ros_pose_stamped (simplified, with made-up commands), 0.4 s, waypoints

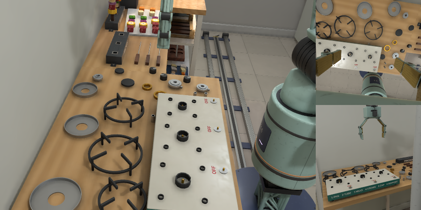R 574 141 339, 0 0 -100, 0 -100 0, 176. Base. Camera 565 1057 743, 1 -81 -59, -100 -6 7
pose: {position: {x: 0.5743, y: 0.1406, z: 0.3393}, orientation: {x: 1.000, y: 0.000, z: 0.000, w: 0.000}}
gripper: {position: 0.1760}
base: {forward: 0.0000, left: 0.0000, turn_left: 0.000}

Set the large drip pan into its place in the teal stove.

base: {forward: -0.0001, left: -0.0059, turn_left: 0.020}
